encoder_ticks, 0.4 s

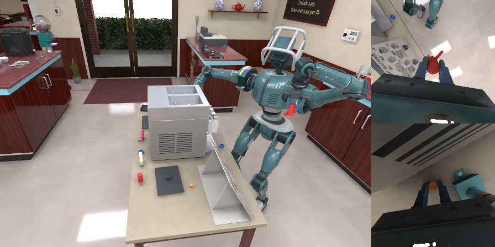R joints 83 78 -125 84 113 -36 -55, 399 -483 16, 21 22 -95, 71 -71 0, 25. L joints 145 48 -118 86 134 -115 -124, 384 291 512, -20 -7 -98, -31 95 0, 27. Torso joints 361. Base. Camera 1332 665 944, -55 -66 -52, -78 62 3
2990,2931,622,3001,3336,1641,1428,25,3699,2599,705,3024,3577,735,637,27,361,0,0,2048

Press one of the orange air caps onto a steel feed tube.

2999,2939,624,3009,3326,1633,1435,0,3700,2599,705,3024,3577,735,637,0,362,0,0,2048
